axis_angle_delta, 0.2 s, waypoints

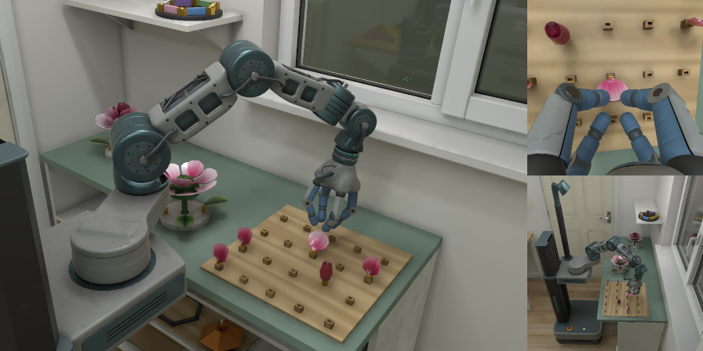R 540 -184 97, -20 10 -98, 73 68 -8, 27, tips 0 -23 157, 23 0 157, 0 23 158, -23 0 157. Base. Camera -416 -664 771, 73 51 -47, 59 -81 4

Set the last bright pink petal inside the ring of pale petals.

position: -0.1 0.0 -1.0; rotation: 0.06 1.00 -0.06 4.0; gripper: 2.7; thumb: 0.0 0.0 0.0; index: 0.0 0.0 0.0; middle: 0.0 0.0 0.0; ring: 0.0 0.0 0.0
base: 0.0 0.0 0.0
